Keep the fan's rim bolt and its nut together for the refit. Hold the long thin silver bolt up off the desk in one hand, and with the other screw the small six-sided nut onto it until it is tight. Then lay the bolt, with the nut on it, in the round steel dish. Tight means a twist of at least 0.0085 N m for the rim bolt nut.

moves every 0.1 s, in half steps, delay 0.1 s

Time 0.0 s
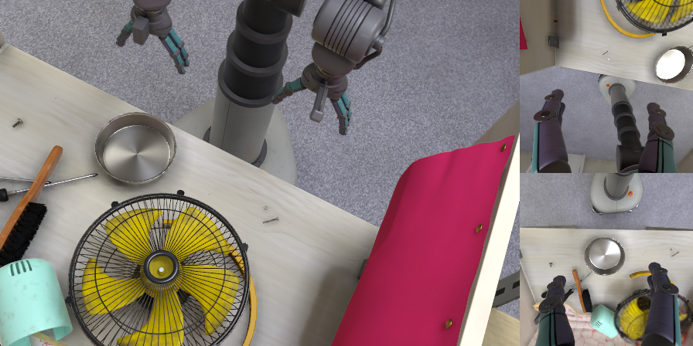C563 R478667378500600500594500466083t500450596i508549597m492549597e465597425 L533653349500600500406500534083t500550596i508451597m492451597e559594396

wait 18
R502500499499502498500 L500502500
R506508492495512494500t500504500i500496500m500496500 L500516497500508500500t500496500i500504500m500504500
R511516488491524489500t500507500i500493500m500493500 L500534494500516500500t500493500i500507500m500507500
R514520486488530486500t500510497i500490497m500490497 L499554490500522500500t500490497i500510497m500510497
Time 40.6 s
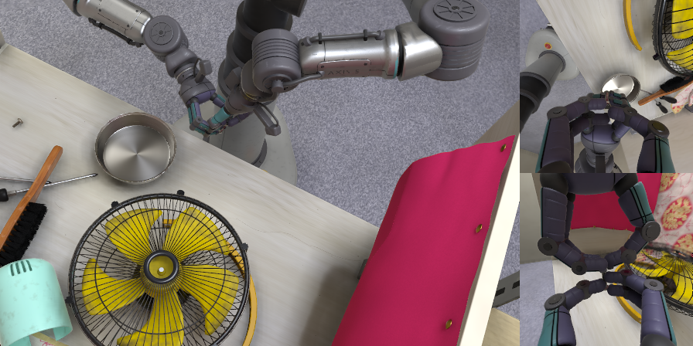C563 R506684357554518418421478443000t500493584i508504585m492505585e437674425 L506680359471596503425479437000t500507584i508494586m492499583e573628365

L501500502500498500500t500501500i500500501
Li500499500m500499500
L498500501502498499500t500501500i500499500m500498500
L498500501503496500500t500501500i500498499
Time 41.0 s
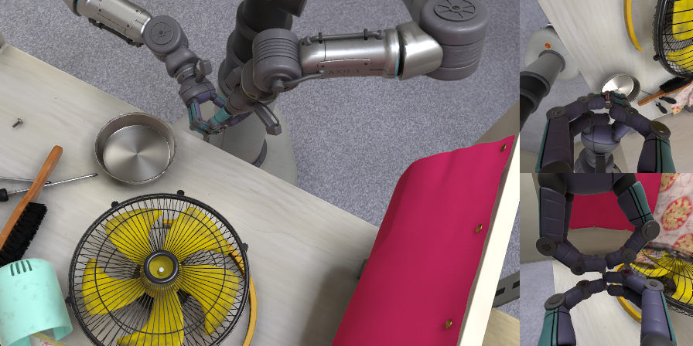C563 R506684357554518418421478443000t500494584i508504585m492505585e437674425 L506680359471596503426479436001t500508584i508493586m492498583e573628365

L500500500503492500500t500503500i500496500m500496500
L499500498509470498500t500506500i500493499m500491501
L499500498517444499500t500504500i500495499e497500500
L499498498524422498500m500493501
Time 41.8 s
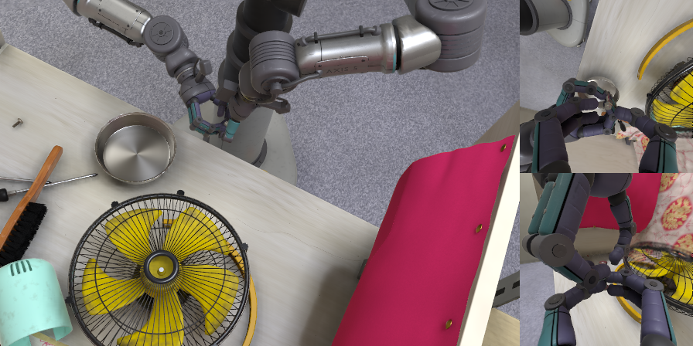C563 R506684357554518418421478443000t500493584i508504585m492505585e437674425 L506680358471596503510506401014t500513584i508487585m492488584e571625366

L502500496531400497500
L502500499531400497500
L503500497530400496500e495486507
L503500497530400496500
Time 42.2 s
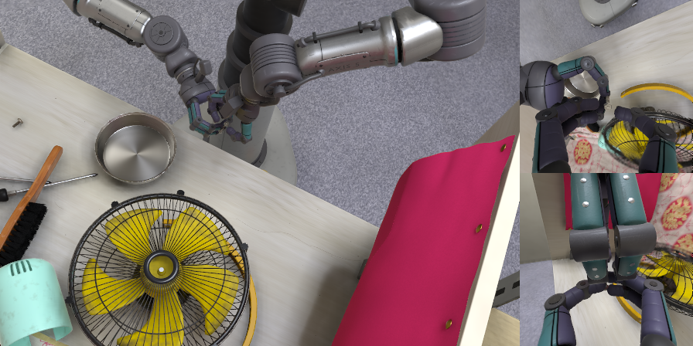C563 R506684357554518418421478443000t500493584i508504585m492505585e437674425 L506680357471596503574525438014t500513584i508488585m492488584e570621368

L503500497531398497500
L503500500531398497500
L504500502531400497500
L504500502531400497500e493482511
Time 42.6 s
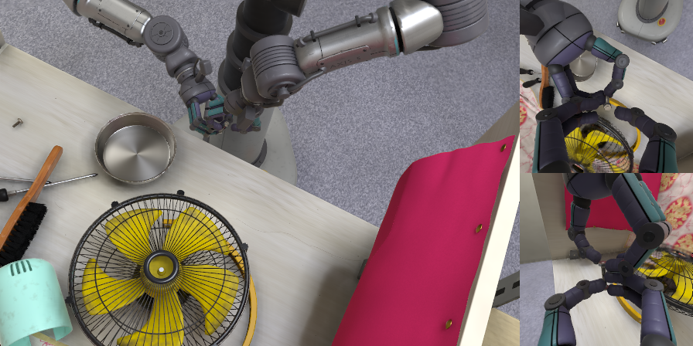C563 R506684357554518418421478443000t500493584i508504585m492505585e437674425 L507680357471596503596529502014t500513584i508488584m492488584e569618369

L504500502530400496500
L504502502530400496500
L504500502531400497500
L503500503531400497500
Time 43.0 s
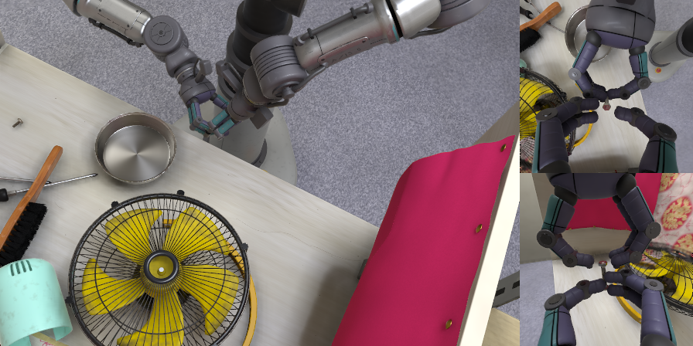C563 R506684357554518418421478443000t500493584i508504585m492505585e437674425 L507680357471596503559515579014t500513584i508488584m492488584e565612373

L501500504530400496500e483480517
L501500504529400497500
L501500504530400498500
L501498504531400497500
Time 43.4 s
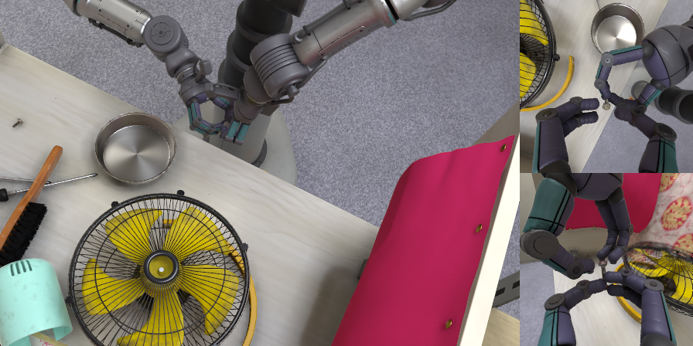C563 R506684357554518418421478443000t500493584i508504585m492505585e437674425 L508680358470595503489493599014t500513584i508488584m492488584e561607377

L498498504531400497500
L498500504530400496500
L498500504530400496500
L497498503531400497500e479490518
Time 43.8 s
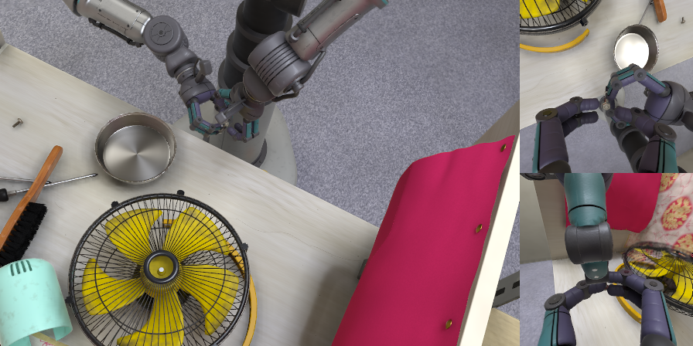C563 R506684357554518418421478443000t500493584i508504585m492505585e437674425 L507680359471596503424475560014t500513584i508488584m492488584e555604382

L497498503530400498500
L498498501531402497500
L496498501531402497500
L496498501530400496500
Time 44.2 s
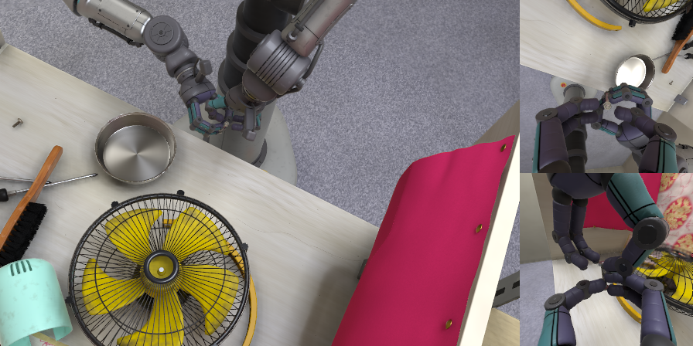C563 R506684357554518418421478443000t500493584i508504585m492505585e437674425 L507680359470595504405471486014t500513584i508488584m492488584e550602386

L497498500529404497500
L497498500522430498500
L499500498513458500500e493500504
L500500500506480500500
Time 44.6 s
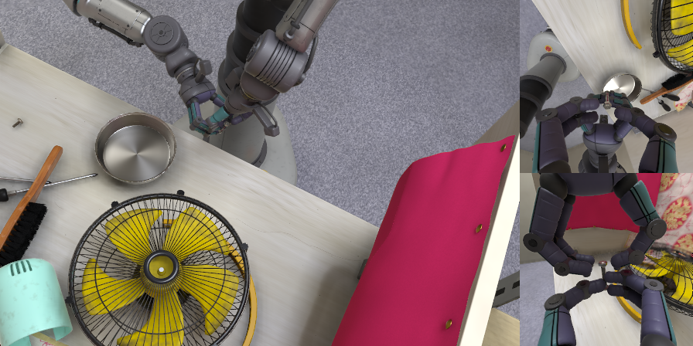C563 R506684357554518418421478443000t500493584i508504585m492505585e437674425 L506680359470595503426479436014t500513584i508488584m492488584e545602390

hold
L500498500
hold
hold
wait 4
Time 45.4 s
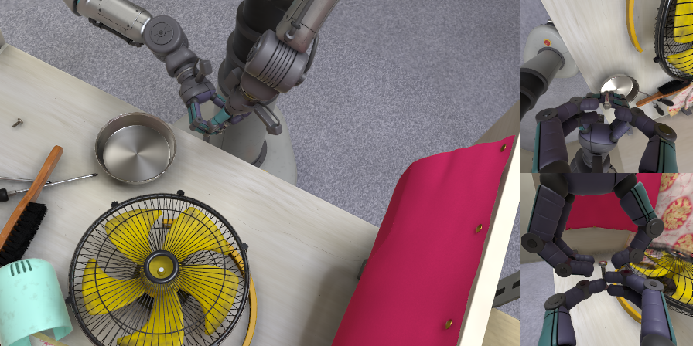C563 R506684357554518418421478443000t500493584i508504585m492505585e437674425 L506680359470595503428480434014t500513584i508488584m492488584e545602390

L500500500502494499500t500498500i500501500m500501500
L500500500504486499500t500495500i500505500m500505500
L500500500504484499500
L500500500504486499500t500496500i500505500m500505500
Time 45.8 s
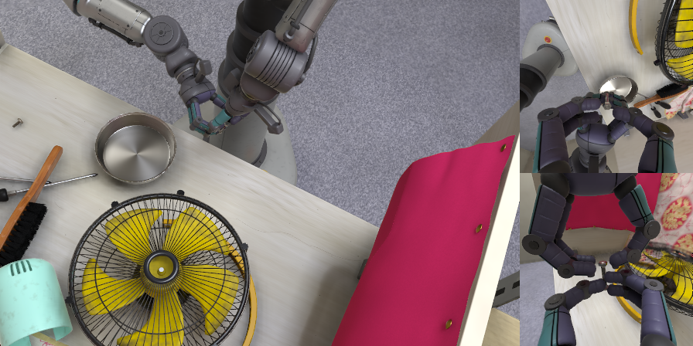C563 R506684357554518418421478443000t500493584i508504585m492505585e437674425 L506680359471596503433482428007t500510584i508491585m492491585e544602390

L500500500503492500500t500497500i500505500m500505500
Lt500497500i500505500m500505500
Lt500498500i500499500m500505500
Lt500500499i500501499m500500499
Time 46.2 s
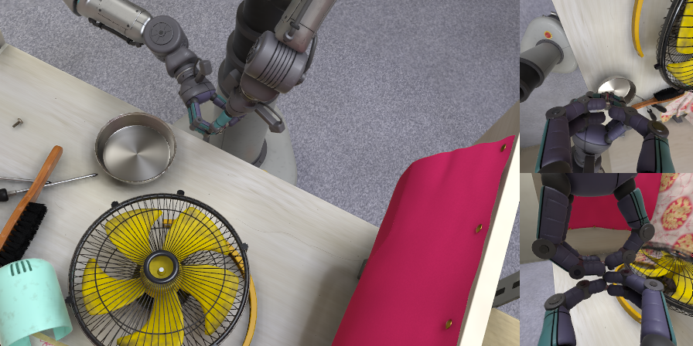C563 R506684357554518418421478443000t500493584i508504585m492505585e437674425 L506680359470595503436482425001t500507585i508494585m492496585e544602391

Lt500498497i500503497m500501498
L501500502500504500500t500496496i500506497m500501498
L501500502493526501500t500497498i500504498m500501499
L501498502483554501500i500504499m500501500
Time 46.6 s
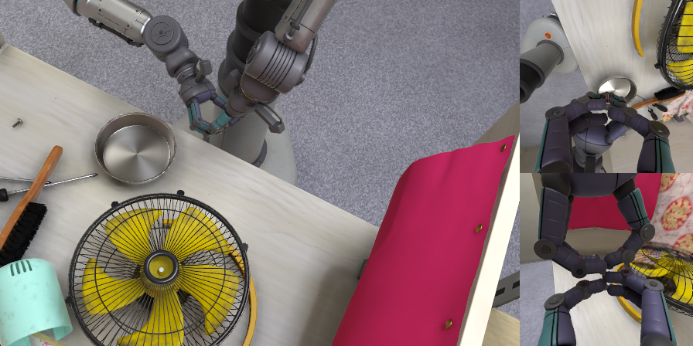C563 R506684357554518418421478443000t500493584i508504585m492505585e437674425 L506680359470595503430481431000t500507583i508495584m492497583e545602390

L503500503476580502500t500497499m500501500
L504500502471596503500i500504498
L503500500469602503500t500496498i500505498m500501500
L503500500467602504500m500501500e532506476
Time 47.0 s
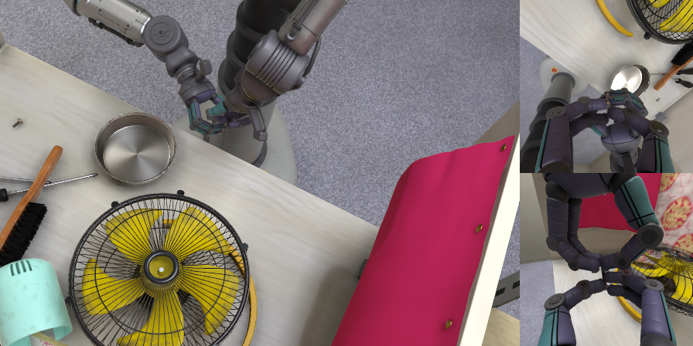C563 R506684357554518418421478443000t500494584i508504585m492505585e437674425 L507680359471596503404471494000t500506584i508495585m492498583e550602386

L503500500469602503500
L504500499469602503500i500506497m500502500
L503500500469602503500t500496498
L502500499470602504500t500495497
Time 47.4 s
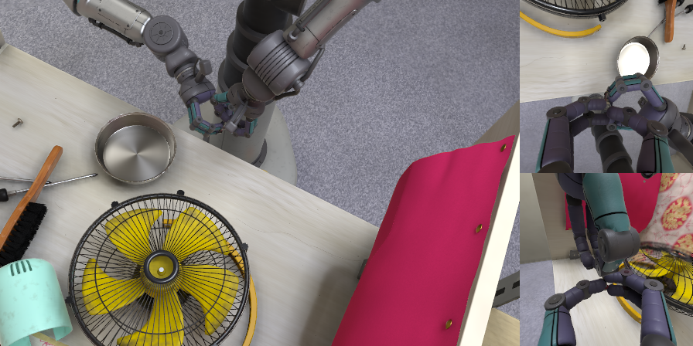C563 R506684357554518418421478443000t500494584i508504585m492505585e437674425 L507680359471596503431477568000t500506584i508494585m492499583e556604382

L503500497469602503500i500507496m500501499
L502500496469602503500e529520476
L500500497469604503500
L500500497469602503500
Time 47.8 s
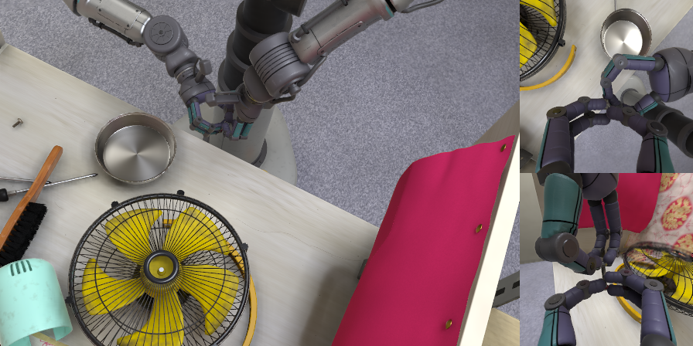C563 R506684357554518418421478443000t500493584i508504585m492505585e437674425 L508680358471596503500497600000t500506584i508494585m492499583e562608376

L497500497469602503500
L497500497469604503500
L497500497470604504500i500508496m500502499
L497498500470602504500
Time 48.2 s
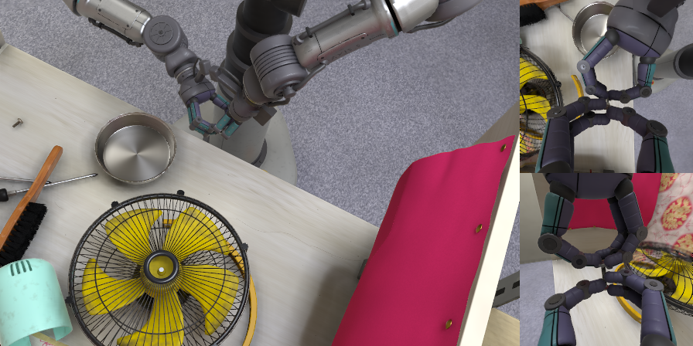C563 R506684357554518418421478443000t500494584i508504585m492505585e437674425 L507680357471596503570519569000t500506584i508495585m492499583e566613373

L497498500469602503500e517526483
L497500500469602503500
L496500501469602503500
L496498501469602503500
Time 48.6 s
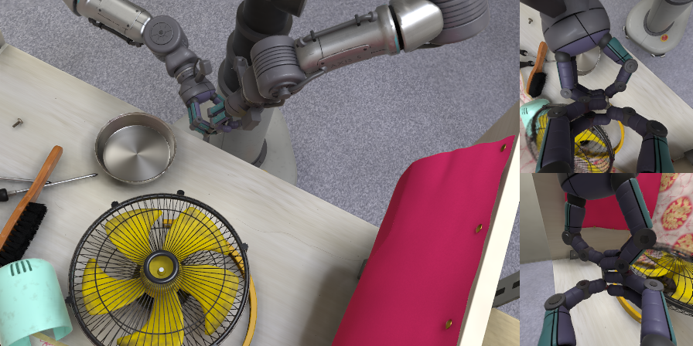C563 R506684357554518418421478443000t500494584i508504585m492505585e437674425 L507680357471596503596529496000t500506584i508495585m492500583e569618369

L497498503469604503500
L497500503467604504500t500496497i500506496m500500499e511524488
L497500503467602504500t500498499i500505497m500499501
L498500504469602503500
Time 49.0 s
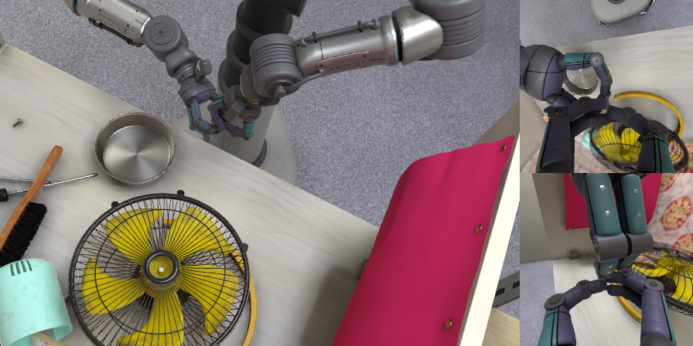C563 R506684357554518418421478443000t500493584i508504585m492505585e437674425 L506680357470595503563521425000t500506584i508495585m492500583e571623367

Rt500512489i500493497 L498500504469604503500
L500500506469604503500
L501500504469602503500e506522492
L501500504469602503500
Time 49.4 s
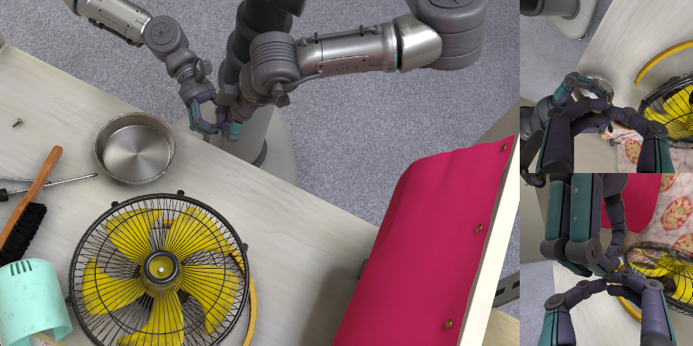C563 R506684357554518418421478443000t500494584i508504585m492505585e437674425 L506680358471596503491500400000t500507584i508495585m492499584e572626366

L501500504469604503500
L501500504469600503500
L501500504477574504500
L501500502486544502500
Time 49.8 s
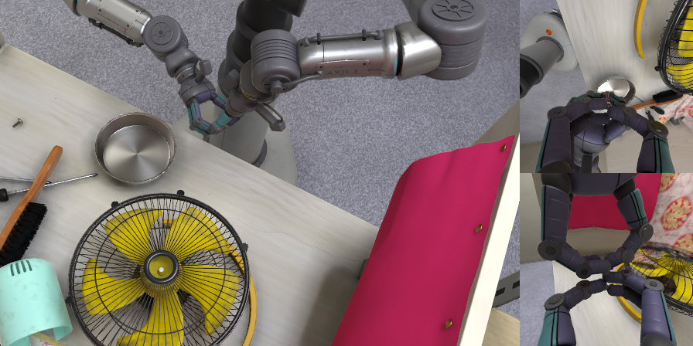C563 R506684357554518418421478443000t500494584i508504585m492505585e437674425 L506680359471596503434482427000t500507584i508495585m492499584e572628365

L500500500494520500500t500497498m500500499
Lt500496498
hold
Li500506496
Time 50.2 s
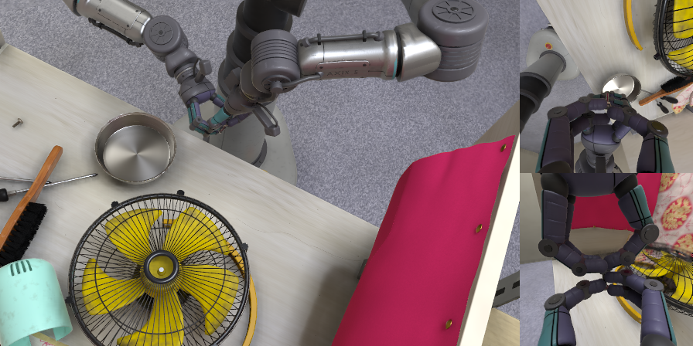C563 R506684357554518418421478443000t500494584i508504585m492505585e437674425 L506680359471596503425479438000t500506584i508495585m492499583e573629365

Lt500497499i500504498
Lt500499499i500502499
L500500500500498500500t500501500i500499500
L500500500500496500500m500499500
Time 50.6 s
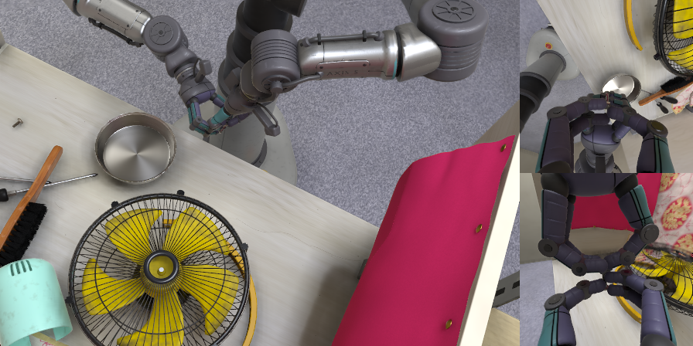C563 R506684357554518418421478443000t500494584i508504585m492505585e437674425 L506680359471596503425479437000t500506584i508494585m492499583e573629365

Lt500501500i500499500m500498500
L501500502501498502500t500502500i500499500
L500500500503492500500t500504500i500497500m500496500
L499500498509470498500t500507500i500494500m500491501e500500500
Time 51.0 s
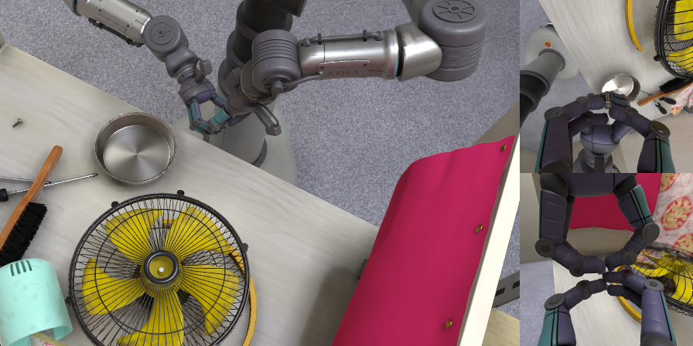C563 R506684357554518418421478443000t500494584i508504585m492505585e437674425 L506680359471596503427480434003t500509584i508492585m492497583e573628365

L499498498517444499500i500495499
L499498498524422498500t500502499
L499500498529408497500m500496501e494492502
L499500498530400496500t500499500m500498501
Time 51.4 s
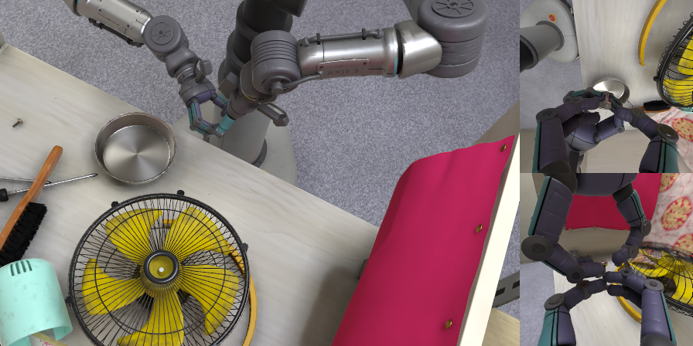C563 R506684357554518418421478443000t500494584i508504585m492505585e437674425 L506680358471596503472495404014t500514584i508488585m492489584e572627365

L499500496531398497500
L500500497531400497500
L502498496531400497500e497486505
L502500496531400497500
